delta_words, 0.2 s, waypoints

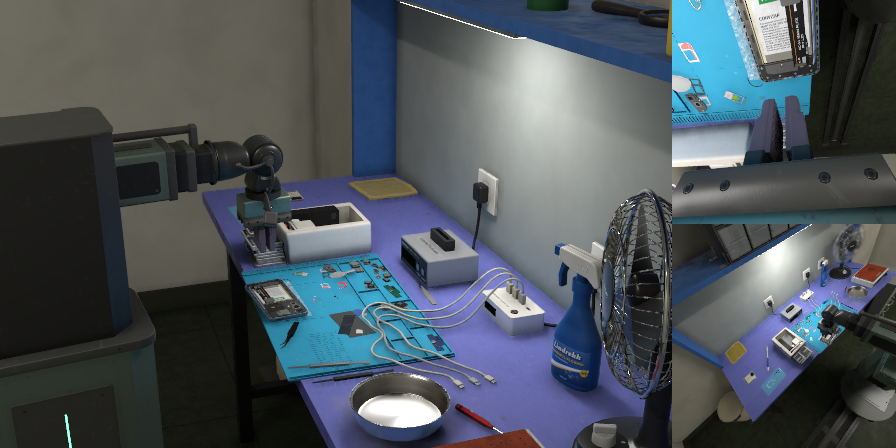R -149 663 1615, -1 100 4, -93 1 -38, 8. Camera 762, 0 36 93, 100 1 0

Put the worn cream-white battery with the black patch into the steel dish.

R right 2 up 1 away 63 tipaway 3 cw 1 tipleft 1 open 40
